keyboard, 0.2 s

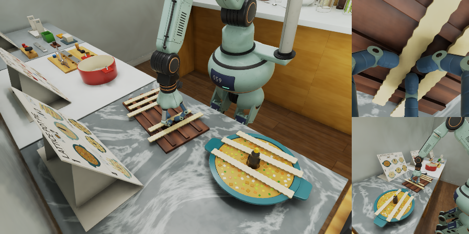R -57 574 667, 0 100 0, 56 0 -83, 22, tips 0 -24 133, 13 10 131, -13 10 131. Base. Camera 597, -5 64 77, 100 7 0

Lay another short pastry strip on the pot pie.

> x16 middle 0 1 0
